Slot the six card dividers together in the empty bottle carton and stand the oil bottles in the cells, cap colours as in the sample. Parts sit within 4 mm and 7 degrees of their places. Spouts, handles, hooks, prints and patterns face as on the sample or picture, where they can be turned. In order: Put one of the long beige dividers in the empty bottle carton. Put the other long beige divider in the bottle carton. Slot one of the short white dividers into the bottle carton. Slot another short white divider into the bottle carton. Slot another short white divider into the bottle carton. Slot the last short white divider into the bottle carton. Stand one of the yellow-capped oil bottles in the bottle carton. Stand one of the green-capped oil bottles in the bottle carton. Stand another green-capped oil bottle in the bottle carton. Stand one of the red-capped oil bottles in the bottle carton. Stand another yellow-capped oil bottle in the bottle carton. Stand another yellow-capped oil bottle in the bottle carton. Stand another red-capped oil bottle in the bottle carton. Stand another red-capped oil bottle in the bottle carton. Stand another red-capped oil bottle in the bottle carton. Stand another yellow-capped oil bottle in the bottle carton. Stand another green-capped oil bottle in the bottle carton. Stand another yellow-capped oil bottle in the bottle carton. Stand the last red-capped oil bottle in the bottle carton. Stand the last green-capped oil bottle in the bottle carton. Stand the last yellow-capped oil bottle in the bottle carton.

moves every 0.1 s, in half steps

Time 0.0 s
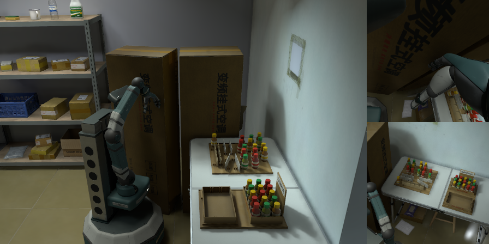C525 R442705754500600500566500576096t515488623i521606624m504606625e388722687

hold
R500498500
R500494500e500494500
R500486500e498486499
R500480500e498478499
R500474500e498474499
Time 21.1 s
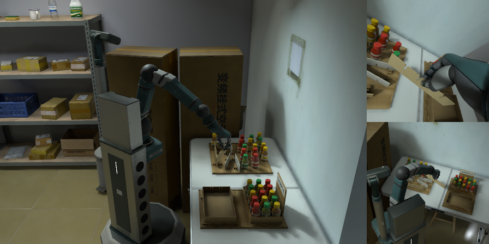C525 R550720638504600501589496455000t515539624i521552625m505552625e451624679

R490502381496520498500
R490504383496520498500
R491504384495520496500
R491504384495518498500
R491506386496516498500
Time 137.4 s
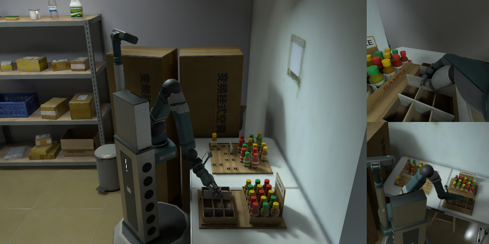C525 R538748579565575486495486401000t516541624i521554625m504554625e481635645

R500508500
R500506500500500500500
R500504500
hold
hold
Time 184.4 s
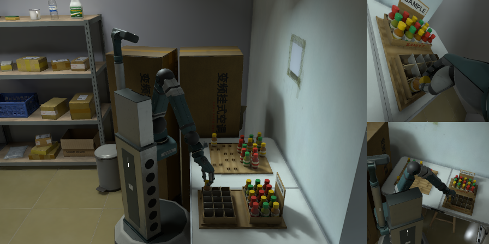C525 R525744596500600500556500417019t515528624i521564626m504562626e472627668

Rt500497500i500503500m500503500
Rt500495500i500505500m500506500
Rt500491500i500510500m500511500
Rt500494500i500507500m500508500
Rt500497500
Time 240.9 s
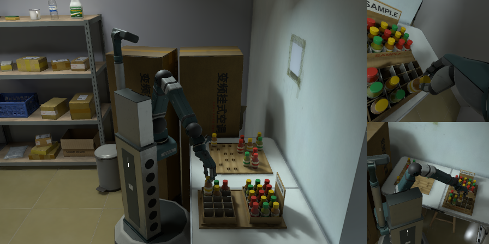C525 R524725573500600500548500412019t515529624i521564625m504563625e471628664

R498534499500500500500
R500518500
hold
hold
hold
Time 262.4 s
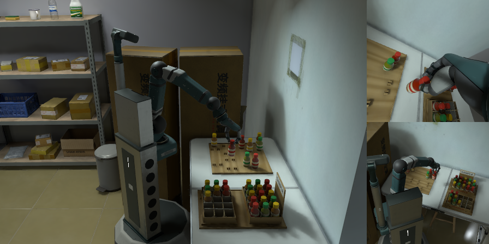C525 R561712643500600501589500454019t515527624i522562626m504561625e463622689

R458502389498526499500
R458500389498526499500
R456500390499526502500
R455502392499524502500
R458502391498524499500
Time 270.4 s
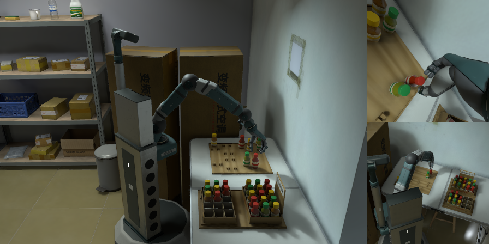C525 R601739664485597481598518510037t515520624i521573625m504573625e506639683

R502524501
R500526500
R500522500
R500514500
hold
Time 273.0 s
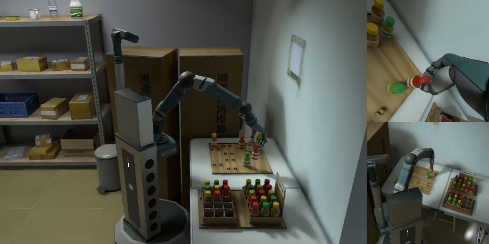C525 R600727664485597481598517509019t515530624i521565625m504563626e501635683

R475440464500508500500
R460464447500512500500
R446482429500516500500
R439494417500520500500
R437498412500520500500
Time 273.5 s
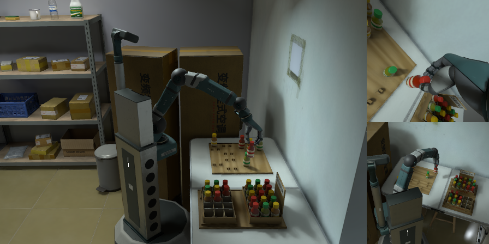C525 R589718648483597483599517496019t515530624i521565625m504563626e491630681

R433500410499522502500
R431500409499522502500
R432500408499522502500
R430500407500524500500
R430498407500524500500
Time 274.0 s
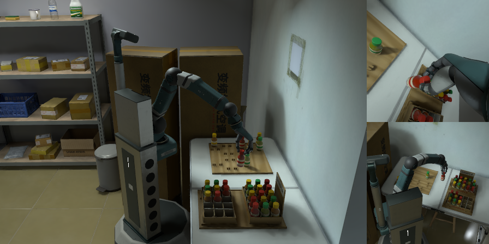C525 R573718627480597487596517478019t515530624i521565625m504563626e483628676

R432498408500522500500
R430500407499522502500
R430500407499522502500
R430500407500524500500
R430500407500524500500
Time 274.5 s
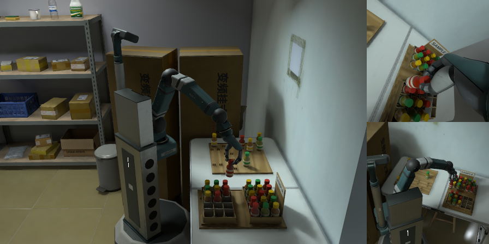C525 R553718600477597493587518455019t515530624i521565625m504563626e479628670

R430498409498522499500
R430500409498522499500
R430500409499522502500
R430500409499520502500
R433500415500518500500
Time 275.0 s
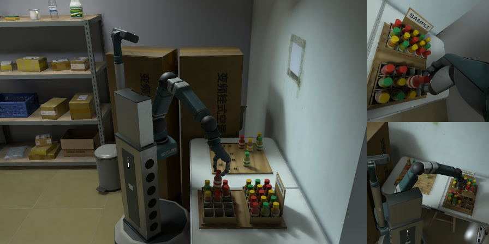C525 R535718575476597498576518437019t515530624i521565625m504563626e477631661

R441500427500516500500
R454508442498512499500
R467520461498508499500
R481534478
R491548491
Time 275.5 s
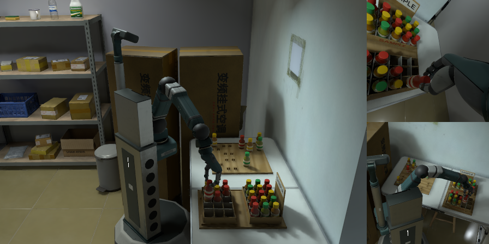C525 R524722562476597500569517430019t515530624i521565625m504563626e476634653

R497546497500500500500
R500534500
R499518502
hold
R500500500
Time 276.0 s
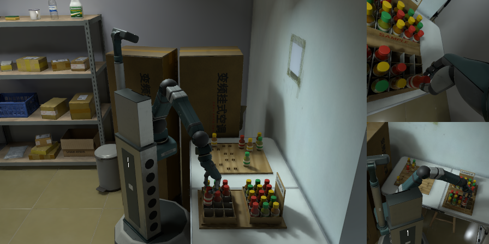C525 R524730562476597500569518430019t515530624i521565625m504563626e477636650

hold
hold
R500502500498500499500t499508498m501496498
R500504500498502499500
R500504500499504497500
R500506500497504497500
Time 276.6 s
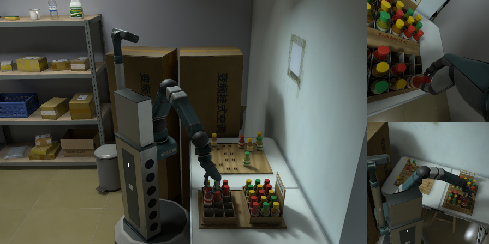C525 R524731562477597500568516429019t514530624i521565625m504564625e477636650

R500506500497504497500
R498506499497504497500
R498506499
R500510500499502497500
R500522500499502497500
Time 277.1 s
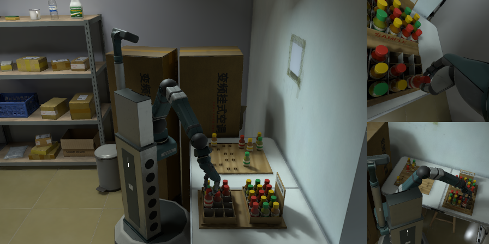C525 R524733561479598498566513426019t514530624i521565625m504564625e477636650

R499534502
R500542500t501508498i500494498
R500544500
R500534500
R500520500498500499500
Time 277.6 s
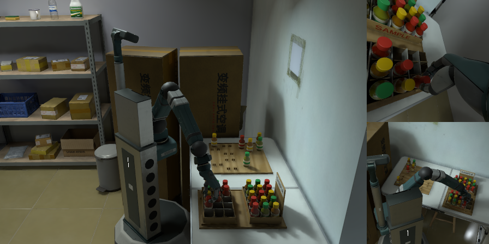C525 R524743561480598498566512426019t514529624i521564625m504563625e479639647

hold
R500502500
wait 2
Rt501506499i499496499m500497499
Rt500502500i500499500m500499500
Rt500499500i500501500m500501500
Rt500497500i500503500m500503500
Rt500495500i500505500m500505500
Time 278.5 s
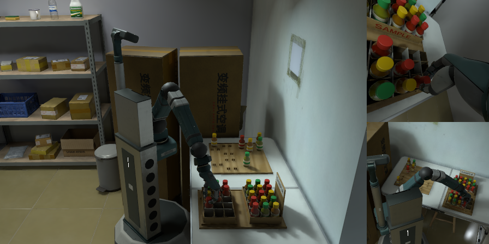C525 R524744561480598498566512426023t514528624i521566625m504565625e479639646

Rt500492500i500508500m500510500
Rt501494500i500506500m500507500
Rt501497500i500503500
hold
hold
R500498500
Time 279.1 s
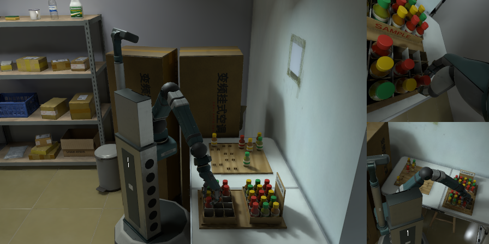C525 R524744561480598498566512426037t515521624i521573625m504573625e479639646

R500488500
R499472502
R503454508
R511444520500498500500
R522446543501494498500
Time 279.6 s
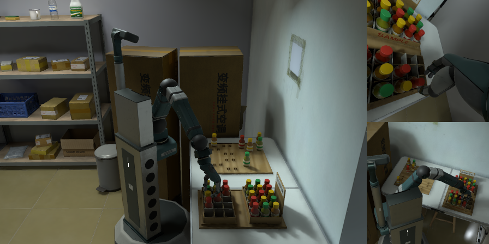C525 R526734565481598497567511427037t515521624i521573625m504573625e477636651

R534454566501490498500
R544466582501488498500
R550478593501486498500
R552488598502484496500
R554494599502484496500
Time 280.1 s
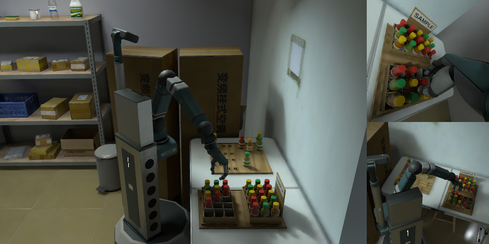C525 R538727588483598495576510436037t515521624i521573625m504573625e475628666

R556498600502484496500
R556500600502484496500
R555500602502482496500
R555500602502482496500
R557500603502482495500
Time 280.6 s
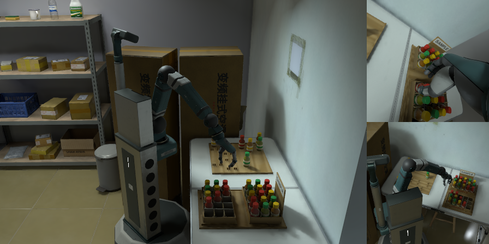C525 R551727615488599494586507450037t515521624i521573625m504573625e474625677

R556500604502480495500
R556500604503480497500
R557500603504480495500
R557500603504480495500
R556500604504480495500
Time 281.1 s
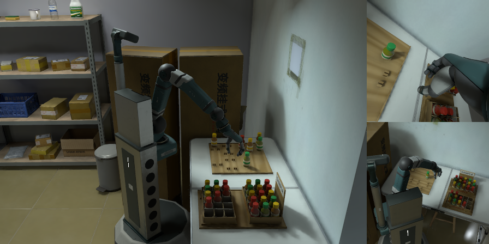C525 R565727642493600494594505467037t515521624i521573625m504573625e474624683

R556500604504480495500
R554502604504480495500
R556500604504480495500
R556500604504482495500
R554500604503482497500
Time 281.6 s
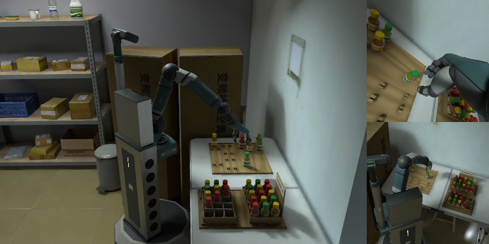C525 R579727669497600496599503485037t515521624i521573625m504573625e479625687

R554500604503482497500
R556500604503482497500
R556504604503482497500
R553508605503482497500
R552510603503484497500
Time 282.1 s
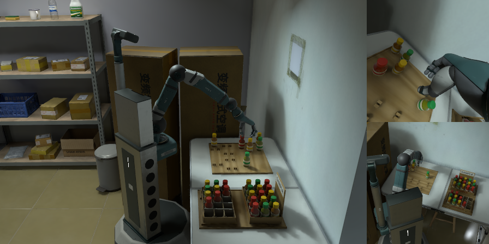C525 R593728696499600498600501503037t515521624i521573625m504573625e489628692

R549518595503486497500
R544528586503488499500
R532538565503492499500
R521542540501494498500
R511534520
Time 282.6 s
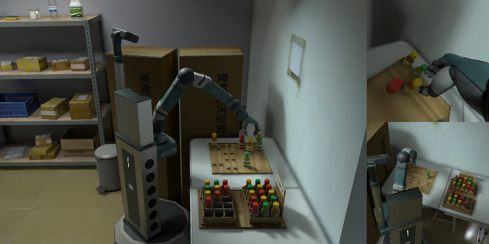C525 R602737713500600499599500512037t515521624i521573625m504573625e500635698

R503524508
R499512502
hold
hold
R499508502
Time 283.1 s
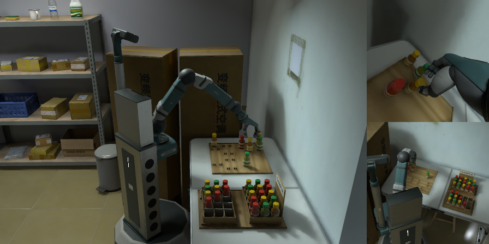C525 R602739714500600500599500512037t515521624i521573625m504573625e502636698

R499516502
R499522502
R498524499
R500520500
R500514500
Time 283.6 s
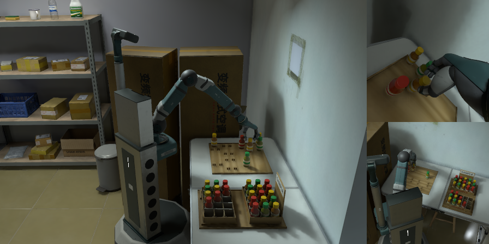C525 R602745714500600500599500512037t515521624i521573625m504573625e504637699

hold
R500502500500500500500
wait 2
Rt500506500i500496500m500495500
hold
Ri500496500m500495500
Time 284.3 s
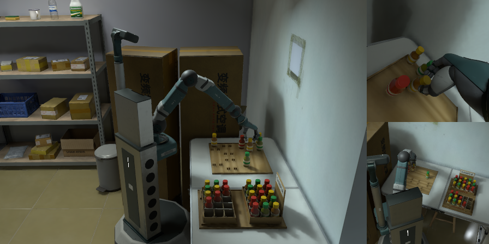C525 R602745714500600500599500512030t515525624i521570625m504570625e505638699

Rt500505500i500496500m500495500
Rt500504500i500496500m500495500
Rt500504500i500496500m500495500
Rt500499500i500496500m500498500
Ri500496500m500501500
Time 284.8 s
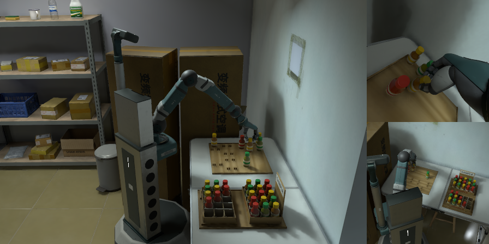C525 R602745714500600500599500512021t515528625i521565625m504564626e505638699

Rt500503499i499500500m500499499
Rt501508498i500499499m500497499
Rt501510498i500498499
Rt500507498
R500498500t500507499i500496499
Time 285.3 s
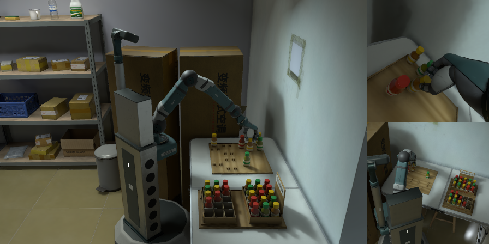C525 R602745714500600500599500512020t516530624i521565625m504564625e505638699

R500486500m500496499
R500470500
R497442497500502500500
R494418489t500507498
R488406473500506500500t500508498i499495499
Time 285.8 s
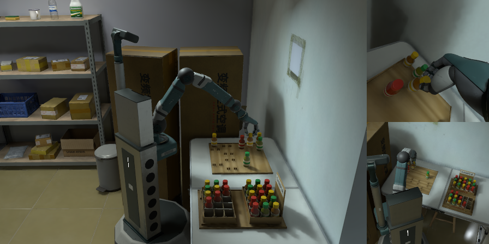C525 R601733713500600500599500511020t515530625i522565625m504564626e499634698

R483408455500508500500t500509497m500496498
R476422436500512500500t500510497
R468438420500516500500
R464456406500518500500i500494498
R461472398499520502500
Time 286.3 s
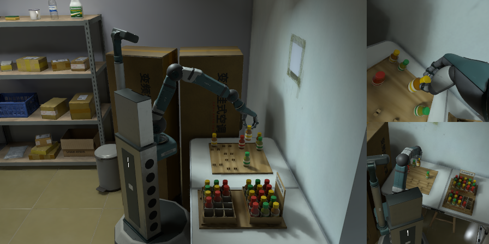C525 R594714695501600500600499498019t515530624i521564625m504564625e484626692

R460486394499522502500
R461496392500522500500
R459500391500524500500
R458500391499524502500
R458500391499524502500
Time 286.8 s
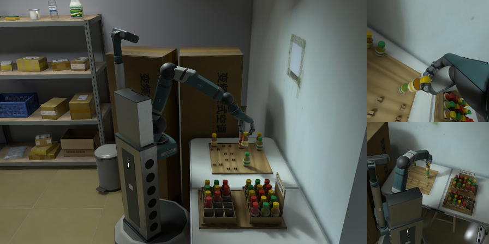C525 R583712667500600501597500476019t515530624i521564625m504564625e476624688

R456502390499524502500
R458500391498524499500
R458500391498524499500
R457500388499524502500
R457502388499524502500
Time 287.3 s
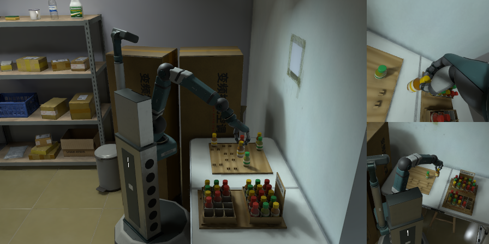C525 R572712638500600500589500455019t515530624i521564625m504564625e473624684

R456502390498524499500
R456500390498524499500
R456500390500524500500
R456502390500524500500
R456500390499522502500
